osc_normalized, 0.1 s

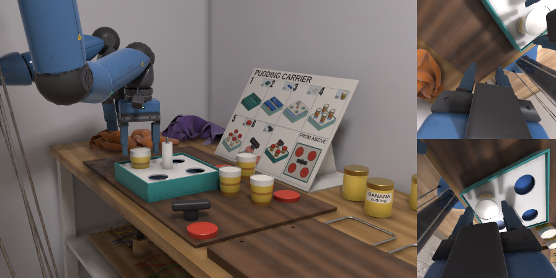R 373 53 95, 0 0 -100, 97 -25 0, 66. L 372 198 132, 8 -10 -99, -79 -61 0, 46. Base. Camera -97 -1034 393, 51 83 -23, 85 -52 0

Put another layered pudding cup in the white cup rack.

[-0.010, -0.040, 0.110, 0.000, 0.000, 0.000, -0.40, 0.036, -0.037, 0.000, -0.003, 0.002, 0.015, -0.44, 0.000, 0.000, 0.000]
